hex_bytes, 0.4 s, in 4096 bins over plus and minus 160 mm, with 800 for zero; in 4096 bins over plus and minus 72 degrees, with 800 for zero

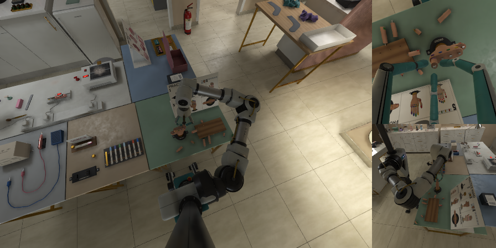R -16 790 347, -1 100 -4, -88 1 48, 27, tips 0 -20 200, 17 10 199, -17 10 200. Base. Camera 1001, 0 92 40, 100 0 0

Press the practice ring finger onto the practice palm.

7FF8067F4800800800D7B800800800800800800800800800800800800
